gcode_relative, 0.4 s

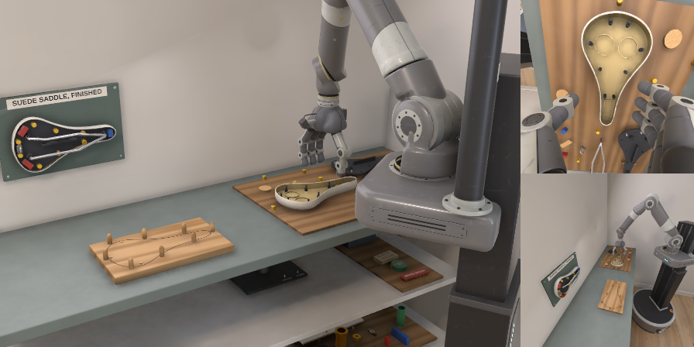R 419 -352 114, 0 1 -100, 88 -47 -1, 98, tips 0 -62 176, 30 60 178, 0 60 178, -30 60 178. Base. Camera -241 1350 803, 42 -83 -37, -89 -46 -1

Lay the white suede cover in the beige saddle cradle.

G91 G1 X-3.1 Y-8.3 Z-3.6 A0.1 B0.1 C-3.1 S99.5
